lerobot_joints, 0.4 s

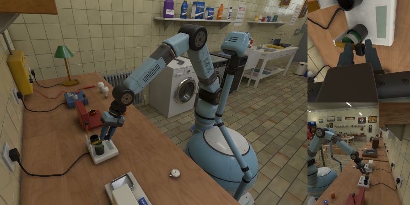R joints -92 33 -4 94 5 26 86, 161 790 114, 0 46 -89, 1 -89 -46, 25. Camera -426 943 634, 70 -51 -49, -57 -82 4
{"j1.pos": -92.5, "j2.pos": 33.0, "j3.pos": -3.6, "j4.pos": 93.9, "j5.pos": 4.5, "j6.pos": 25.5, "j7.pos": 85.8, "grip.pos": 27}

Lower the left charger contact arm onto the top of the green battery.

{"j1.pos": -92.2, "j2.pos": 33.0, "j3.pos": -3.2, "j4.pos": 94.6, "j5.pos": 4.8, "j6.pos": 24.4, "j7.pos": 85.6, "grip.pos": 26}
